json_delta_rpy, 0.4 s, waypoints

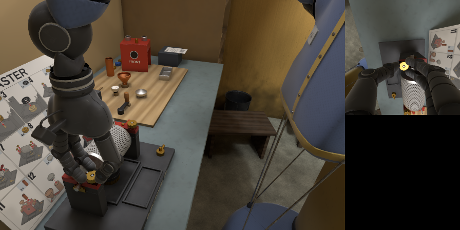R 620 378 947, 0 0 -100, 97 -23 0, 13, tips 0 -18 177, 15 16 178, -15 19 178. Camera 420 673 1293, 13 -83 -55, -98 -18 3

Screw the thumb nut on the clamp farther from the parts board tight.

{"arm": {"position": {"x": -0.1, "y": 0.1, "z": -0.3}, "rotation": {"roll": 0.0, "pitch": 0.0, "yaw": -0.1}, "grip": 0.00, "thumb": {"thumb_x": 0.0, "thumb_y": 22.5, "thumb_z": -10.5}, "index": {"index_x": 0.0, "index_y": -16.1, "index_z": -7.3}, "middle": {"middle_x": 0.0, "middle_y": -20.2, "middle_z": -8.1}}}
